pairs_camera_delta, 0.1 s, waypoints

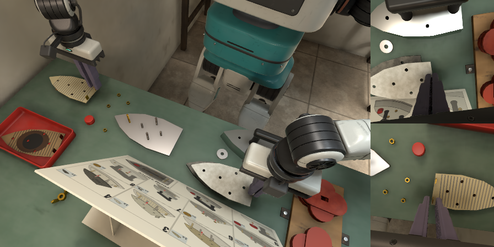R -287 -126 692, -3 51 86, -92 -36 18, 13. L 167 159 524, -4 52 85, 92 36 -18, 2. Base. Camera 580, 4 -52 -86

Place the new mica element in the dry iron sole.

R: position x=+0 y=+6 z=+10 rotation rx=-0.5 ry=-0.6 rz=-0.5 | L: position x=+0 y=+0 z=+0 rotation rx=+0.1 ry=-0.3 rz=-0.2 grip=-2 | base forward=+0 left=+0 turn_left=+0.0
